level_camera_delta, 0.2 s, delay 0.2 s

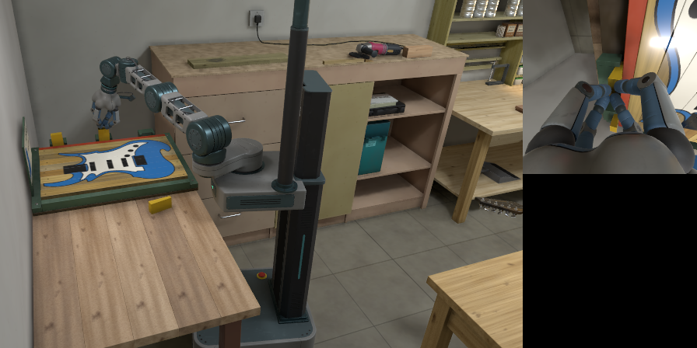R -602 824 1821, -27 95 12, -38 1 -92, 3, tips 0 -10 158, 23 0 154, 0 12 158, -13 0 158. Base. Camera 1770, 3 49 87, 100 -6 0

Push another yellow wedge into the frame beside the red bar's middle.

R499512500501500500497t500507498i501500502m500493497r509500497 B500500500
